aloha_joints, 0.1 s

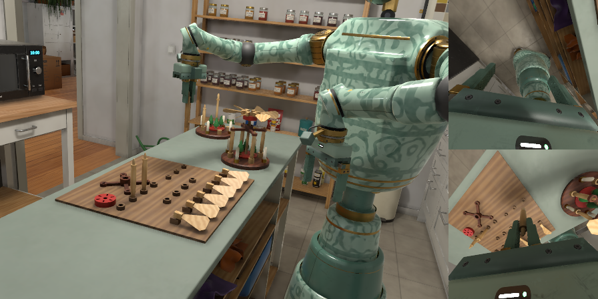R joints 71 60 -59 93 123 -125 142, 478 -387 263, 1 0 -100, -93 -36 0, 15. L joints 86 45 -107 134 99 -93 119, 298 163 160, -1 0 -100, 0 -100 0, 110. Torso joints 418. Base. Camera 883 842 504, -40 -87 -30, -92 39 10
[1.497, 0.788, -1.863, 2.335, 1.721, -1.631, 2.085, 1.00, 1.235, 1.043, -1.037, 1.621, 2.141, -2.188, 2.474, 0.14, 0.418, 0.000, 0.000, 0.000]

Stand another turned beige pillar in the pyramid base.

[1.498, 0.787, -1.863, 2.335, 1.721, -1.632, 2.087, 1.00, 1.234, 1.044, -1.036, 1.621, 2.141, -2.187, 2.472, 0.11, 0.418, -0.032, -0.032, 0.000]
